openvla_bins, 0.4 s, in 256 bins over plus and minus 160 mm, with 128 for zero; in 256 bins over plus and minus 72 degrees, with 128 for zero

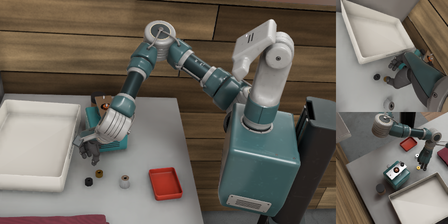R -241 144 1202, -10 81 58, -64 -50 58, 27, tips 15 27 124, 24 69 125, 6 69 125, -10 40 66, -22 39 59. Base. Camera 953, 11 -80 -59

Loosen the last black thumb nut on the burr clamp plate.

139 62 107 121 189 172 79 128 128 128 128 128 128 128 128 127 129 128 128 128 128 128 128 128 128
